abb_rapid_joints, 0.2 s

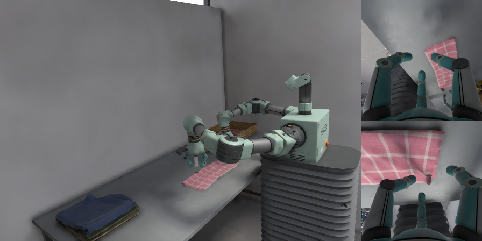R joints 99 13 -101 88 -108 104 -16, 481 -23 856, -12 -5 -99, -55 -82 11, 65, tips 0 -22 146, 55 32 147, -31 18 147. L joints 120 75 -107 106 -114 113 1, 425 424 946, 8 -11 -99, 99 13 6, 46, tips 0 31 147, 27 -16 147, -27 -16 147. Torso joints 251. Base. Camera -318 1409 1492, 62 -75 -24, -78 -62 -8
T_ROB_R: MoveAbsJ [99.2,12.7,-101.1,87.7,-107.5,104.3,-15.8], vmax, fine, tool0;
T_ROB_R: g_MoveTo 65.0;
T_ROB_R: Set_thumb [0.0,-22.3,146.4];
T_ROB_R: Set_index [55.0,31.8,146.9];
T_ROB_R: Set_middle [-31.0,17.7,146.6];
T_ROB_L: MoveAbsJ [119.8,74.6,-106.7,105.6,-113.5,113.0,1.2], vmax, fine, tool0;
T_ROB_L: g_MoveTo 46.3;
T_ROB_L: Set_thumb [0.0,30.7,146.9];
T_ROB_L: Set_index [27.3,-15.7,146.7];
T_ROB_L: Set_middle [-27.1,-15.8,146.6];
Set_torso [251.5];
Set_base [0.0,0.0,0.0];

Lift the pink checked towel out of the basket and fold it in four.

T_ROB_R: MoveAbsJ [97.6,11.4,-100.7,84.5,-108.4,104.7,-6.2], vmax, fine, tool0;
T_ROB_R: g_MoveTo 64.9;
T_ROB_R: Set_thumb [0.0,-22.4,146.4];
T_ROB_R: Set_index [54.7,31.7,146.9];
T_ROB_R: Set_middle [-31.1,17.7,146.5];
T_ROB_L: MoveAbsJ [120.3,74.0,-107.1,105.2,-114.2,114.5,1.1], vmax, fine, tool0;
T_ROB_L: g_MoveTo 46.2;
T_ROB_L: Set_index [27.4,-15.5,146.7];
T_ROB_L: Set_middle [-27.2,-15.8,146.6];
Set_base [0.0,-0.1,0.0];
